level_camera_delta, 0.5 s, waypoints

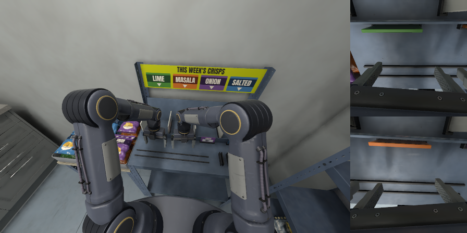R 47 625 378, 0 99 -16, 100 0 3, 110. L -120 625 397, -3 99 -15, 98 0 -20, 110. Base. Camera 1542, 0 70 71, 100 0 0

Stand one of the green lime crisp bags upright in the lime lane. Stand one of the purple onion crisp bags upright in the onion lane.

R499500500500500500500 L499500500500500500500 B501625501
